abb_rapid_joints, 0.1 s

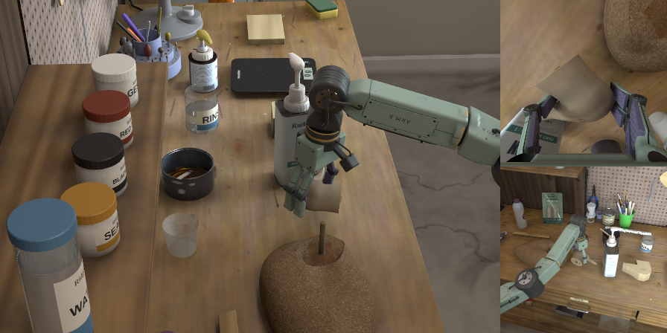R joints 62 106 -89 45 -79 97 -146, 771 -417 971, 9 -2 -100, 75 66 5, 84. Torso joints 610. Base. Camera 971 848 1980, -5 -80 -59, -100 7 0
MoveAbsJ [61.9,106.5,-88.5,45.3,-78.9,97.2,-146.2], vmax, fine, tool0;
g_MoveTo 84.4;
Set_torso [610.2];
Set_base [0.0,0.0,0.0];

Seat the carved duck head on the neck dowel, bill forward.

MoveAbsJ [71.8,107.8,-82.9,61.3,-77.8,87.8,-137.8], vmax, fine, tool0;
g_MoveTo 69.6;
Set_base [0.1,0.0,0.0];
